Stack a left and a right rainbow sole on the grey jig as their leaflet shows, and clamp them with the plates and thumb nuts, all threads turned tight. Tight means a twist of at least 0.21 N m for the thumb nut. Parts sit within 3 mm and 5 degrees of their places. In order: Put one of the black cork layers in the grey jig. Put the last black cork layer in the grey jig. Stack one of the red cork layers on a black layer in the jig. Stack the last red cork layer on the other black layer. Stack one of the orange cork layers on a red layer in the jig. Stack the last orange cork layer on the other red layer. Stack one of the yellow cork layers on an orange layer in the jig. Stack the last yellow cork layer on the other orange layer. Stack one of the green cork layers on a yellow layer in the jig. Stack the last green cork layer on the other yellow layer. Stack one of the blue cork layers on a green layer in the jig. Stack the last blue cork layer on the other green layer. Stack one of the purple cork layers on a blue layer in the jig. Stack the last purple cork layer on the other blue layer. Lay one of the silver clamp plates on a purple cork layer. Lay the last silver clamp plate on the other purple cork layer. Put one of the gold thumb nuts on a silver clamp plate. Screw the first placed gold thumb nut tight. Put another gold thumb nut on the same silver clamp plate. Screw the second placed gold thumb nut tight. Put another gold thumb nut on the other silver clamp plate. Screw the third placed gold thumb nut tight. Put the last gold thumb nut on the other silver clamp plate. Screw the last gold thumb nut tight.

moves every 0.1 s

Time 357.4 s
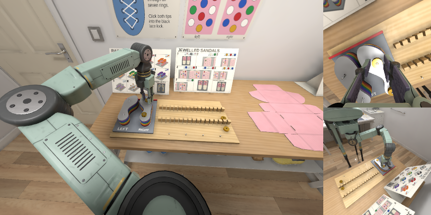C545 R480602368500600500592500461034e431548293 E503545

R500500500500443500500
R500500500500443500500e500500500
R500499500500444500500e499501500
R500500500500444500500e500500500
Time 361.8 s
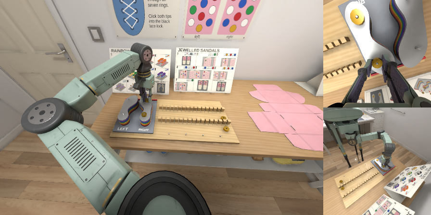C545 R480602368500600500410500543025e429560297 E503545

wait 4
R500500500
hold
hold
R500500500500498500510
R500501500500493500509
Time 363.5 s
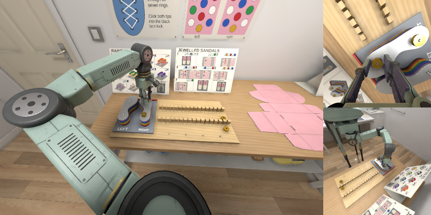C545 R480602369500600499452499412034e430550294 E503545

R500500500501443500500e501490495
R500499499500444500500e500499499
R500500500500443499500e500500500
R500500500500443500500e499503500
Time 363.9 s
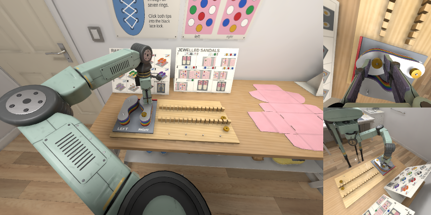C545 R480602368500600500533500406034e431548293 E503545

R500500500500443500500
R500500500500443500500e499503501
R500500500500443500500
R500500500500444500500e501497499
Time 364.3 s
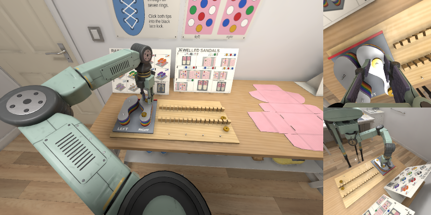C545 R480602368500600500592500461034e431548293 E503545

R500500500500443500500e499502500
R500500500500443500500
R500500500500443500500e499503501
R500500500500447500466e499503500
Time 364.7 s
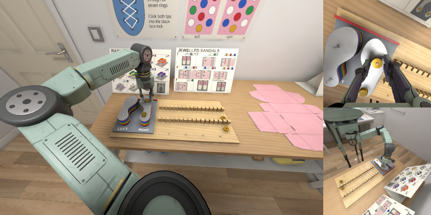C545 R480602368500600500591500542034e431548293 E503545

R500500500500469500500
R500500500500495500500
R500500500500524500500
R501500501500546500500
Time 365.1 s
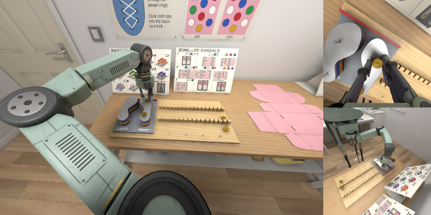C545 R480602368500600500593500536026e430549293 E503545

R501500501500555500500
R501500500500557500500
R501500500500558500500
R501500500500557500500
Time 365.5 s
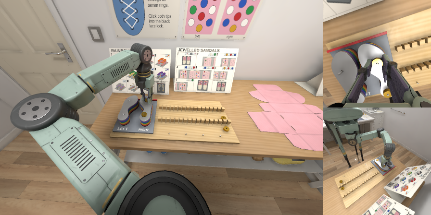C545 R480602368500600500590500456025e429555295 E503545

R501500500500557500500
R501500500500558500500e500502501
R501500500500558500500
R501500500500558500500
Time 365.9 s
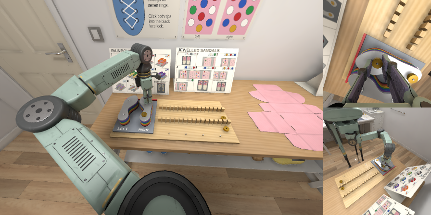C545 R480602369500600500528500404025e429557296 E503545

R501500500500558500500e500500500
R500499499500558500500e500495498
R500499499500557500500
R499500500500557500500e500504502
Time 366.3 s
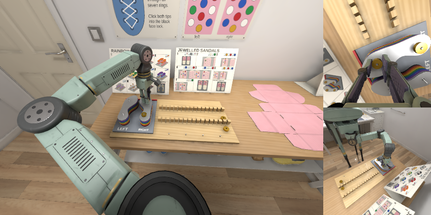C545 R480602368500600500448500415025e429558296 E503545

R499500501500559500500e501495499
R499500501500558500500
R499500501500558500500e500503501
R500500499500555500500e501495499
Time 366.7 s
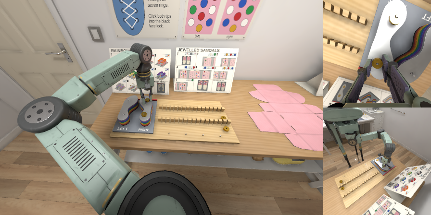C545 R480602368500600500402500481026e429558296 E503545

R500500500500536500500
hold
hold
R500500501501502500500
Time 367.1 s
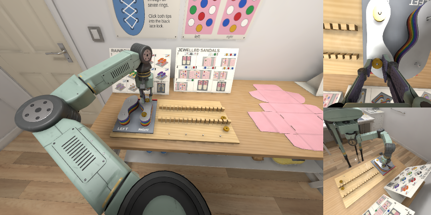C545 R480602368500600499400500501026e429557296 E503545

hold
hold
R500500501500501500514
hold
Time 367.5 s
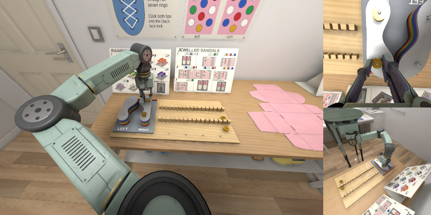C545 R480602369500600500400500502029e429557296 E503545

hold
hold
hold
hold
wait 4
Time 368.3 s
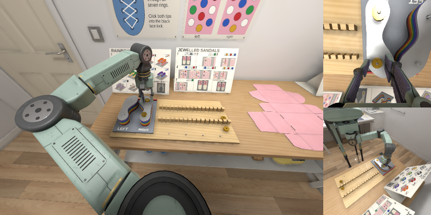C545 R480602369500600500400500503040e429557296 E503545

R501490499
R504481498500498500500
R518479493500488500500
R535484487500477500500
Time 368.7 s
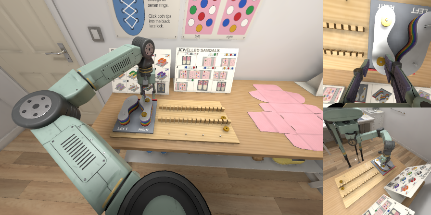C545 R485595367500600500400500491040e430553296 E503545

R549491483500469501500
R555497480500465500500e518475509
R556500479500464500500e519481512
R557500478500462500500e520491518
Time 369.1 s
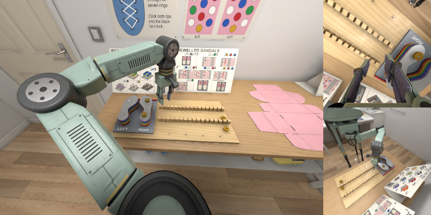C545 R508594358499600500418499443040e438544300 E503545

R557500479500463499500e522502525
R557500479500462499500e525502526
R557500479500462499500e529502527
R557500478500463499500e533503528
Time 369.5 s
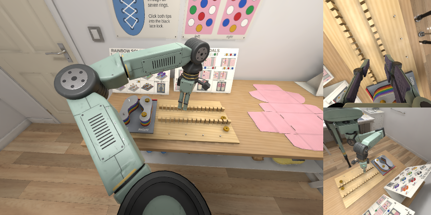C545 R533594349499600500460500409040e449544311 E503545

R556500479500463499500e536500526
R557500479500462499500e541502527
R557500479500462499500e545502525
R557500479500463499500e548503523
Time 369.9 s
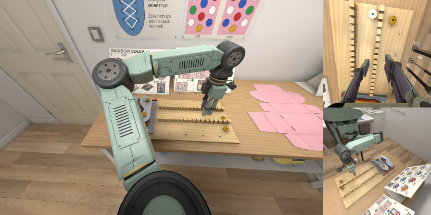C545 R557594340500600500514500401040e466544322 E503545

R558500478500462499500e551500519
R556502479500463499500e551500515
R551507481500466500500e547501511
R545514484500470500500e542511512
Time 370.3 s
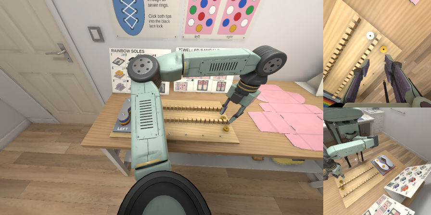C545 R580596331499600500561501421040e488544329 E503545

R527524490500482499500e524518510
R510532496500492499500e507517507
R501530500e499515505
R500522500
